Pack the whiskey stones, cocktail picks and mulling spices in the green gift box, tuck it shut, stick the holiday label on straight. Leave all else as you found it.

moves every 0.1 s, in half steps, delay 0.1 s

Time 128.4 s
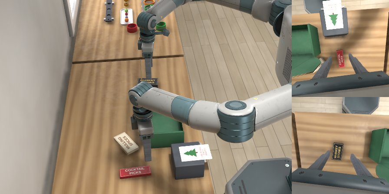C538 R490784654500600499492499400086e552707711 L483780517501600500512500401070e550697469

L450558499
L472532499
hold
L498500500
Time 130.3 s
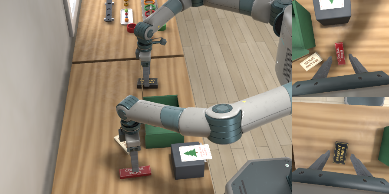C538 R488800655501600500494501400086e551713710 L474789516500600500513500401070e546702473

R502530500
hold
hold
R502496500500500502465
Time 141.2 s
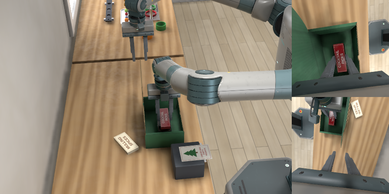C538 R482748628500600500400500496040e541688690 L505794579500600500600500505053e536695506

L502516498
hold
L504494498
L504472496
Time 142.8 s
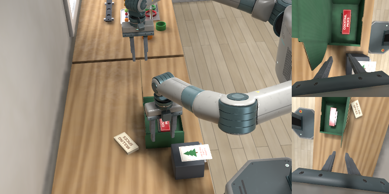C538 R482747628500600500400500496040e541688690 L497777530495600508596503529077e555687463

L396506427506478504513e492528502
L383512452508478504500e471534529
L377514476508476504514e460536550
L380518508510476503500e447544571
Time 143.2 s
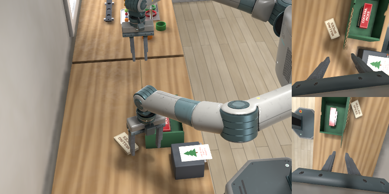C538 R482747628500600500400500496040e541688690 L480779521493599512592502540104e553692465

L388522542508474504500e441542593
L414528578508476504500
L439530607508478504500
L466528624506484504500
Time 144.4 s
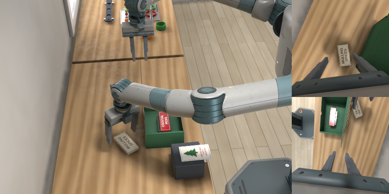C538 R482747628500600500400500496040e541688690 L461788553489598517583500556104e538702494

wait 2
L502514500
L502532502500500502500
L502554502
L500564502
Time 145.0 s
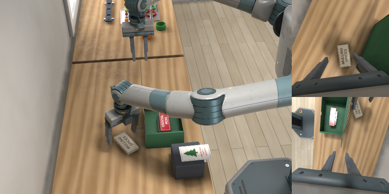C538 R482747628500600500400500496040e541688690 L461793553488598517583500556104e537705495

L502560500
L502546500
L502524500
L502510500
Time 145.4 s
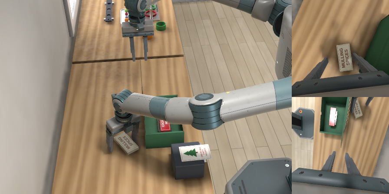C538 R482747628500600500400500496040e541688690 L461802553488598517583500556104e537710496

hold
L504498500500500500460
L502496500500500500460
L502496498500500500465
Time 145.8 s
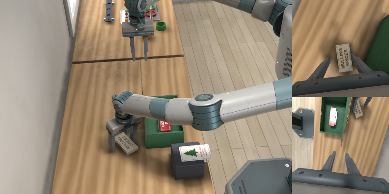C538 R482747628500600500400500496040e541688690 L461803553488598517583500556064e537711496

hold
L504494498
L504472494
L503444484500502500497e503470488
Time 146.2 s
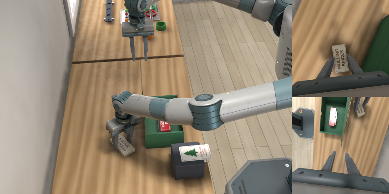C538 R482748628500600500400500496040e541688690 L461802553488598517583500556054e537710496

L504424452500508500500e510460467
L508420418500516500500e519458445
L521430391500520500500
L538440382500524500500
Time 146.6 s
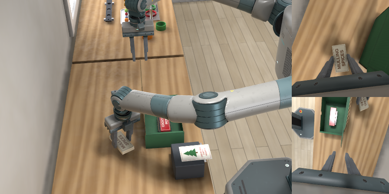C538 R482748628500600500400500496040e541688690 L462788539489598518588501548054e540702487

L567450393500526498500
L592460409500528498500
L615468436500528498500
L630476463500526498500
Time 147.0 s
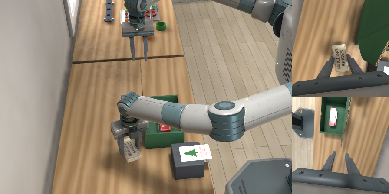C538 R482747628500600500400500496040e541688690 L475782525492598519593501536054e551697467

L636480499500528498500e554478427
L632484531500528498500e538478454
L614484570500528498500
L591486600500526498500
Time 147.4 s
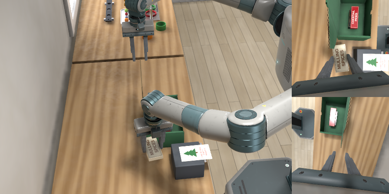C538 R482747628500600500400500496040e541687690 L498779530495598520598501518054e559693456

L562488625500522498500
L543490636500520498500
L529494641500516498500e439492593
L521496641502512500500e441492599
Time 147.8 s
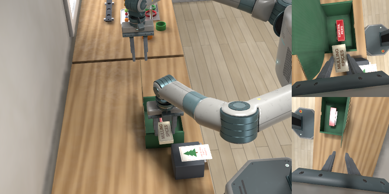C538 R482748628500600500400500496040e541688689 L505777550498598520600500508054e552691467

L515496639502508500500e443492605
L511496636
L508496616
L507498590
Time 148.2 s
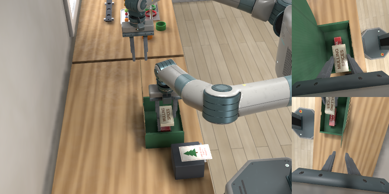C538 R482747628500600500400500496040e541687690 L507777573499598520600500504054e543689484

L505498550
hold
hold
hold
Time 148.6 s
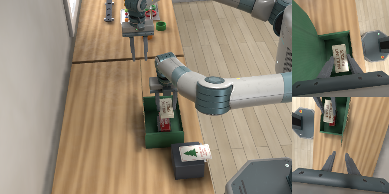C538 R482747628500600500400500496040e541687690 L507777579499598521600500504054e541689490

L502498500
L502500500
L498514500
L494532498
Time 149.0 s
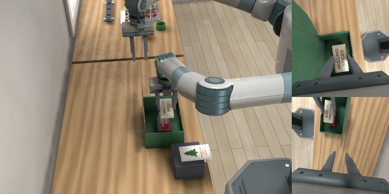C538 R482747628500600500400500496040e541687690 L507777580499598521600500504054e541690490

L492556498
L490568499
L494564498
L498550500500500502515
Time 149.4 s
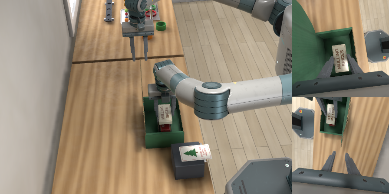C538 R482748628500600500400500496040e541687690 L505788579499598521600500504054e539697491

L502528500
hold
hold
L502496498
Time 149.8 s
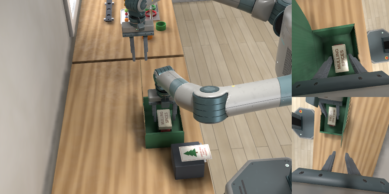C538 R482747628500600500400500496040e541687690 L505792579499598521600501504069e539699491

L502474498e502484500
L502448494e506468494
L503416476498500500500e513448481
L506400454494500498500
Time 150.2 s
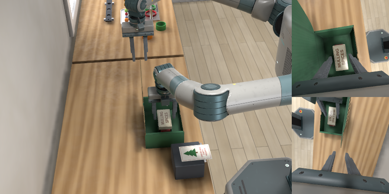C538 R482747628500600500400500496040e541688690 L505783577498598520600501504069e540694490

L506396430490500499500
L506400414490500499493
L503406406488500499500
L499410400488500499490
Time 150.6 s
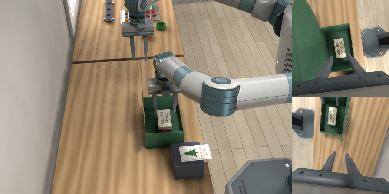C538 R482747628500600500400500496040e541688690 L506766563499599514600500504052e546683481

L491414398486500499500
L483418397486500499489e534454464
L471424397484500499500
L457434400484500499500
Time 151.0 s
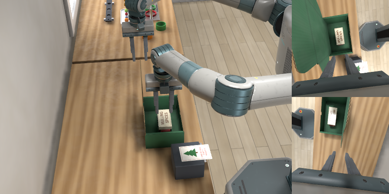C538 R482747628500600500400500496040e541688690 L503754548499600508600500504041e552675473

L437452403486500501500
L423472412490500501500
L426486430494500500500
L441494449
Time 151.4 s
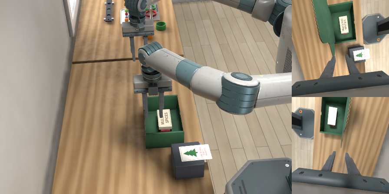C538 R482747628500600500400500496040e541688689 L489747531500600501600500504041e553674472

L467498472
hold
hold
hold
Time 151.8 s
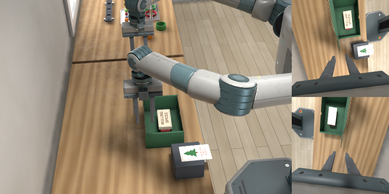C538 R482747628500600500400500496040e541688690 L487748528500600501600500504041e552675473

hold
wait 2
L502498502
L502498504
hold
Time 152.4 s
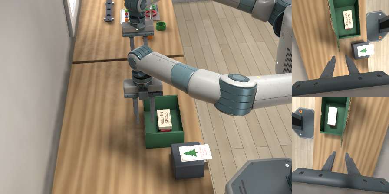C538 R482747628500600500400500496040e541688690 L486748529500600501600500504041e552675473

hold
hold
hold
R503512486 L501512512498500500500
R505528472500498502500 L499528526498500498500
